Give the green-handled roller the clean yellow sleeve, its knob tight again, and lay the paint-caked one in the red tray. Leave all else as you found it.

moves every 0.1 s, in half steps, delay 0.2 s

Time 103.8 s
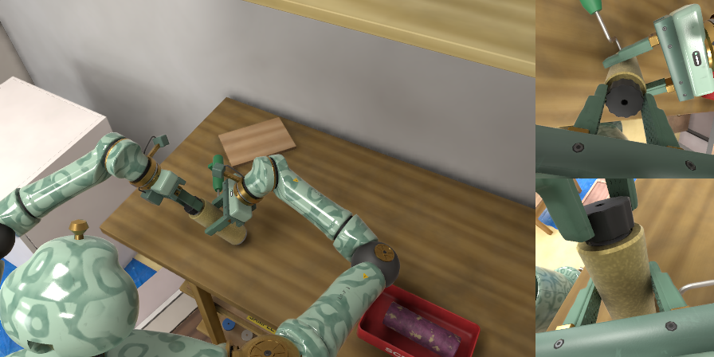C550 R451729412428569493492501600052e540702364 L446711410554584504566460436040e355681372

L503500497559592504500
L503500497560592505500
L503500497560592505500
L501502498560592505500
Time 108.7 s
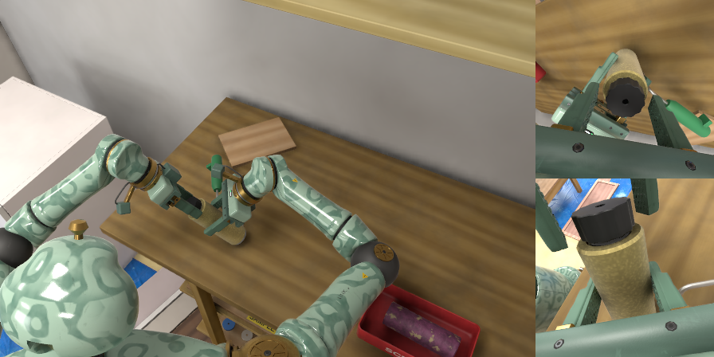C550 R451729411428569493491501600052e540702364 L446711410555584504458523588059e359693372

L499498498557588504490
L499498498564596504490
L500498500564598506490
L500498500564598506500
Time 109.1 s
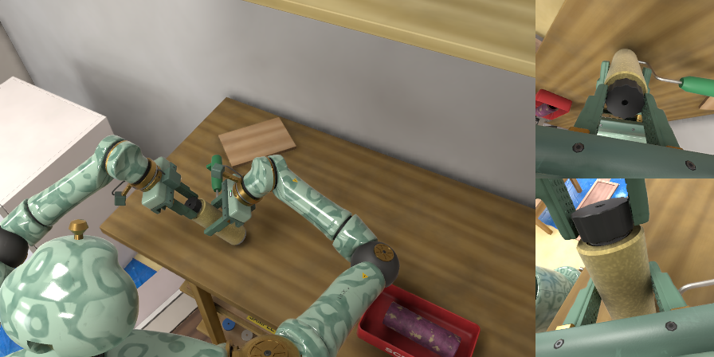C550 R451729411428569493491501600052e540702364 L446712410555583504505492600040e357690372

L500498500564598504500
L498498501564598504500
L500498500564598504500
L500498500566596504500
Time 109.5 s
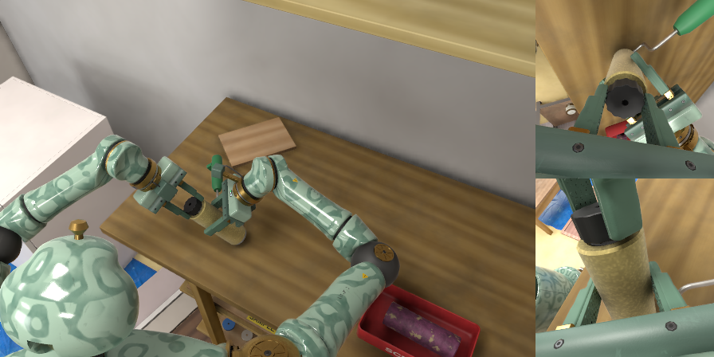C550 R451729411428569493491501600052e540702364 L446712410555584504568453556040e356686372

L500498500566596504500
L500498500564598504500
L500496500564598504500
L500496500566598504500
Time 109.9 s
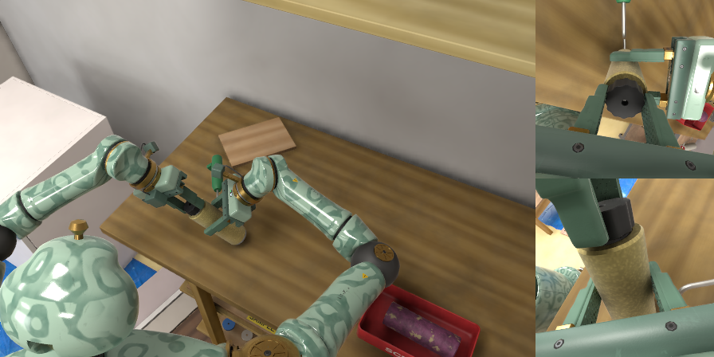C550 R451729411428569493491501600052e540702364 L446712410555584504581449471040e355683372

L500498500566598504500
L500496500564598504500
L500496500564598504500
L501498498564598504500
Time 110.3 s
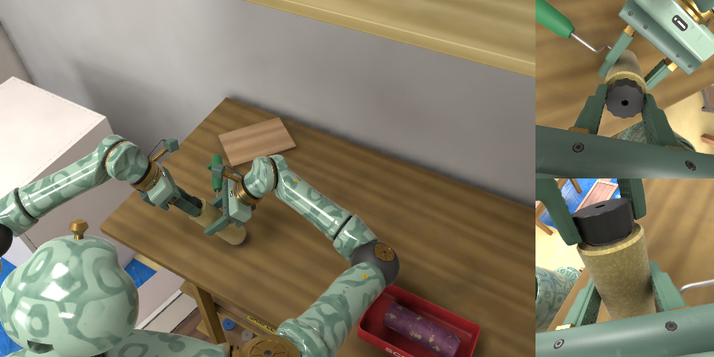C550 R451729411428569493491501600052e540702364 L446712410554584504542477412040e354680372

L499498498564598504500
L499498498564598504500
L499498498564598504500
L501496498564598504500
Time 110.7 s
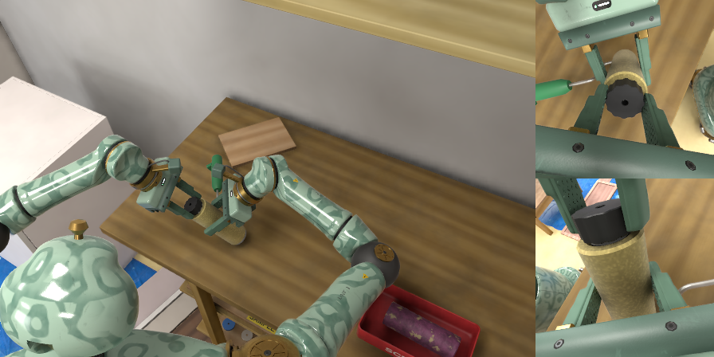C550 R451729411428569493491501600052e540702364 L446712410554584504470524408040e354678372

L501496498564598504500
L499498498564598504500
L499498498559592504500
L499498498537556504500
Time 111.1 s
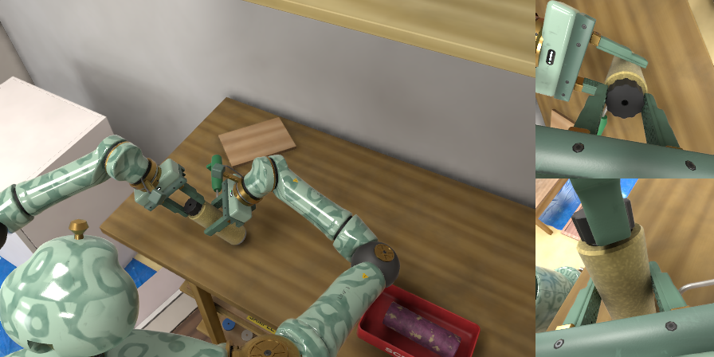C550 R451729411428569493491501600052e540702364 L446712410555584505418555482040e354676372

L499496498513520502500
hold
L499498498
L499498498496496499519
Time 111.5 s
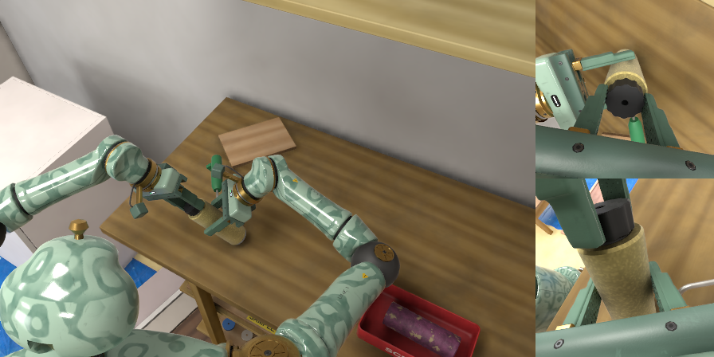C550 R451729411428569493491501600052e540702364 L446712410555584505421550534040e354676372

L499498498485478498500
L499498498472458498500
L500500500455432496500e502512501
L500500500443412496500
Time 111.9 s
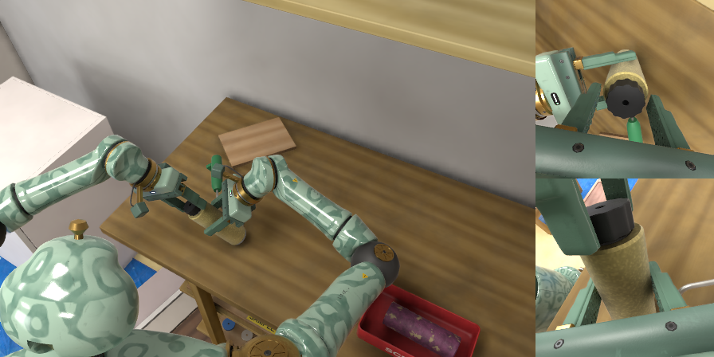C550 R451729411428569493491501600052e540702364 L446712410555584504420551530055e354676372

L500498500438404495500
L499498498436404496500
L500500500436402494500
L500500500438402495500
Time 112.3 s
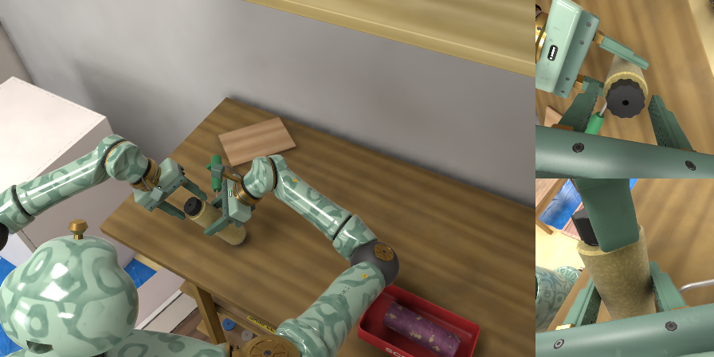C550 R451729411428569493491501600052e540702364 L446712410555584504426551455059e354678372

L499500498436402496500
L501498498436402494500
L502498499436402494500
L500500500436402496500
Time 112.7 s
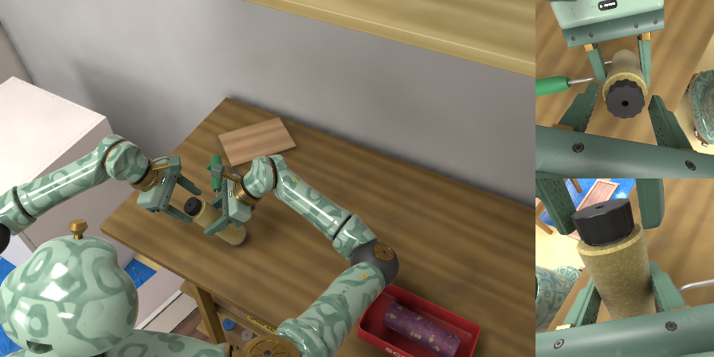C550 R451729411428569493491501600052e540702364 L446712410554584504484515402059e354679372

L500500500436402496500
L500498500438402495500
L499500498436404496500
L499500498436404496500e504520501
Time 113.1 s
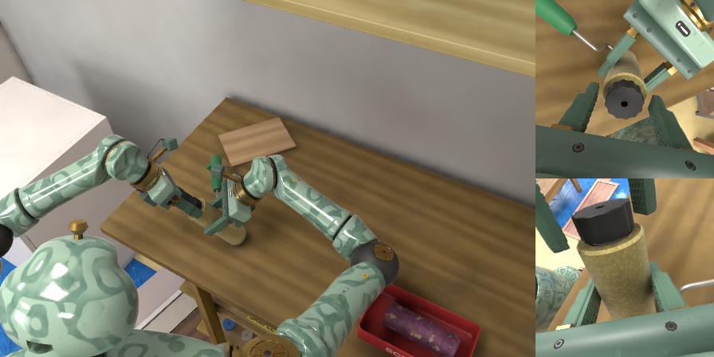C550 R451729411428569493491501600052e540702364 L446712410555584504554469422059e355681372

L502500499436402496500
L502500499436402496500
L502498499438402495500
L499498498438402495500
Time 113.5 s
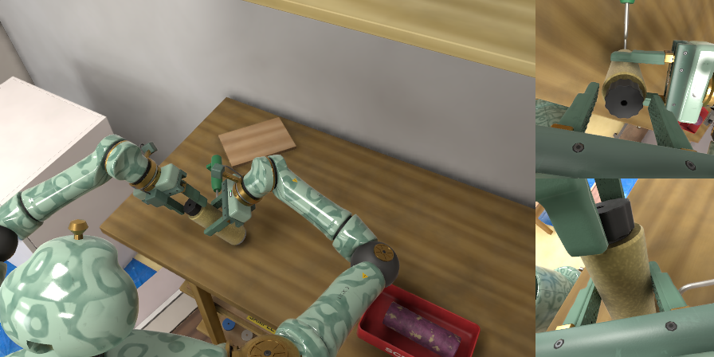C550 R451729411428569493491501600052e540702364 L446712410555584504584445499059e355685372

L499500498436402494500
L500500500436402494500
L502500499436404496500
L501500498436404496500
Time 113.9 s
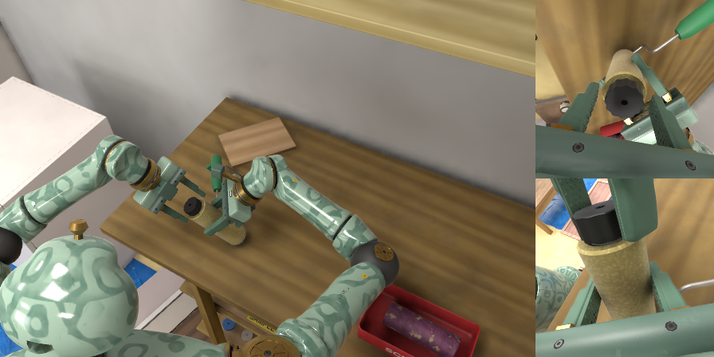C550 R451729411428569493491501600052e540702364 L446712410555583505551462577059e356688372

L499500498436402496500
L500500500440408495500
L502498499463444496500
L499500498487482500500
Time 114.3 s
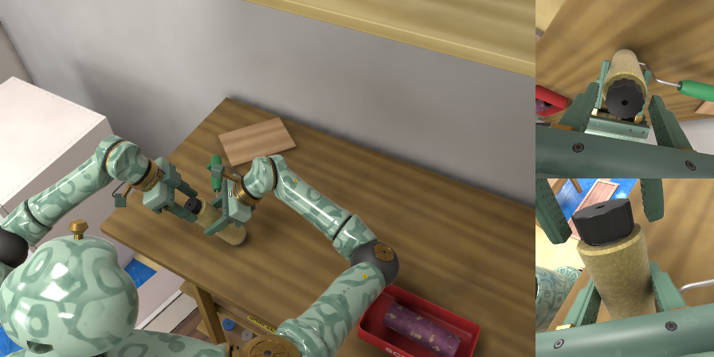C550 R451729411428569493491501600052e540702364 L446712410555584504482507598059e358691372

L499498498498498501500
L500498500
L500500500502504501460
L500500500515520500460
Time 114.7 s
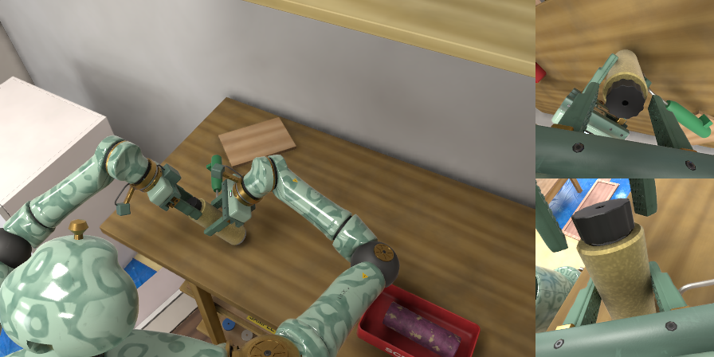C550 R451729411428569493491501600052e540702364 L446712410555584504458523588059e358693372

L500498500528542502460
L500498500545568504490
L501498498557588504490
L499498498564596504490
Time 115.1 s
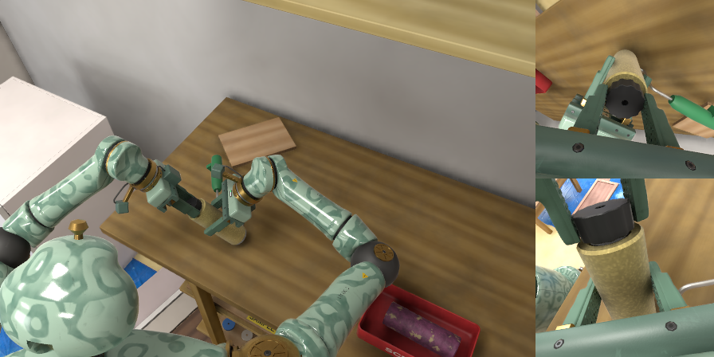C550 R451729411428569493491501600052e540702364 L446712410555584504473513595040e358691372

L500498500564598504500
L500498500564598504500
L499498498564598504500
L499498498564598504500
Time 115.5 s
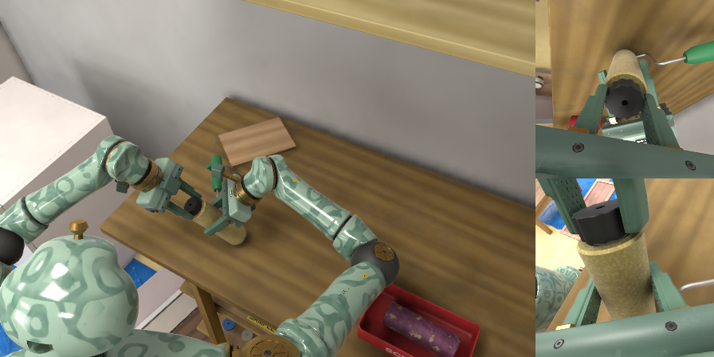C550 R451729411428569493491501600052e540702364 L446712410555584504541469586040e356688372

L499498498564598504500
L499498498564598506500
L500498500564598506500
L500498500562598505500e500494500
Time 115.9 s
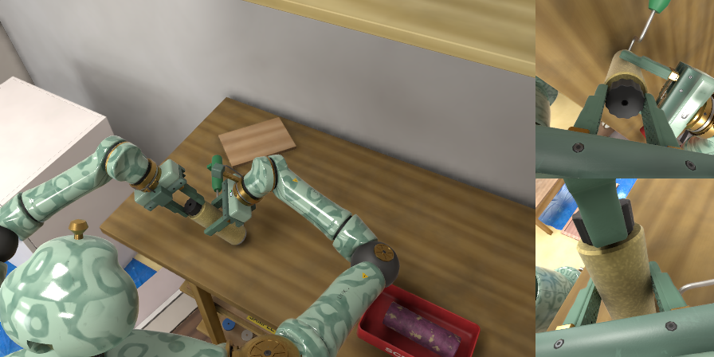C550 R451729411428569493492501600052e540702364 L446712410555583505582445514040e355684372

L500498500564598504500
L499498498564598506500
L501498498564598506500
L500498500564598506500
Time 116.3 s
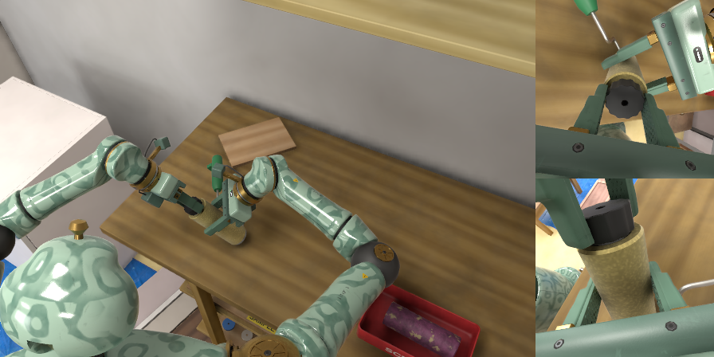C550 R451729411428569493492502600052e540702364 L446712410555583504569458441040e355682372

L500498500564598506500
L500498500564598506500
L499498498564598506500
L500498500564596506500
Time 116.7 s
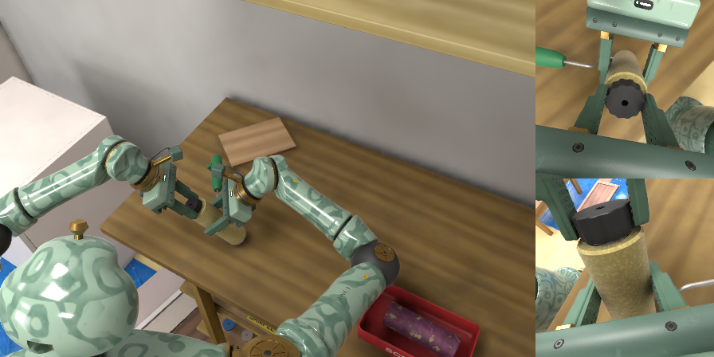C550 R451729411428569493491501600052e540702364 L446712410555583504506501400040e354680372

L500498500564598506500
L500498500564598506500
L500498500564598506500
L499498498566598504500
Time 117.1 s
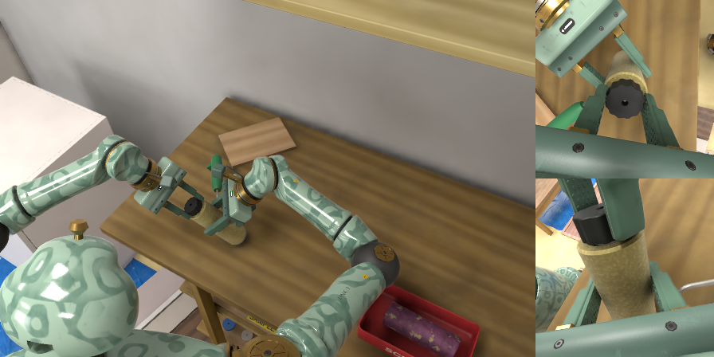C550 R451729411428569493491501600052e540702364 L446712410555584504433547442040e354678372

L499498498559590504500
L500498500538556503500
hold
hold
